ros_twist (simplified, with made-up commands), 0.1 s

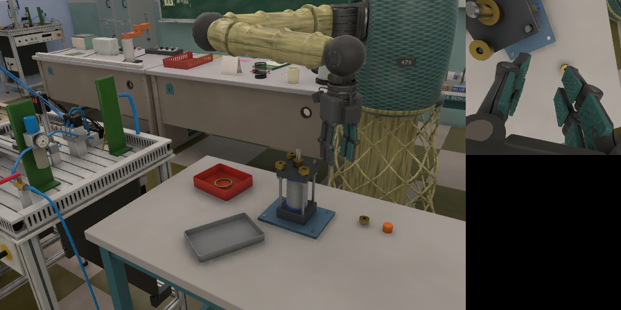R 723 -231 201, 0 0 -100, -47 88 0, 42. Base. Camera 1600 -281 607, -88 -21 -43, -21 98 -5

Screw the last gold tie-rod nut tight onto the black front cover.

twist: {linear: {x: -0.006, y: 0.133, z: -0.135}, angular: {x: 0.00, y: 0.00, z: 1.49}}
gripper: {position: 0.042}
cmd_vel: {linear: {x: 0.000, y: 0.000}, angular: {z: 0.00}}
